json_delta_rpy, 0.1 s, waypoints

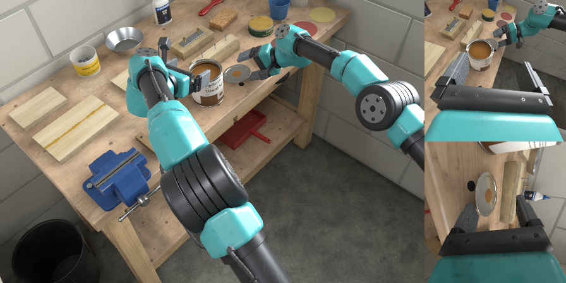R 960 -158 902, 63 60 -50, 37 34 87, 74. L 849 96 1091, 47 -81 -36, -87 -50 1, 94. Camera 94 387 1805, 57 -25 -79, -49 -87 -7

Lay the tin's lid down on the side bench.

{"right": {"position": {"x": -3.7, "y": -2.5, "z": -0.3}}, "left": {"position": {"x": 0.6, "y": -0.3, "z": 0.0}}}
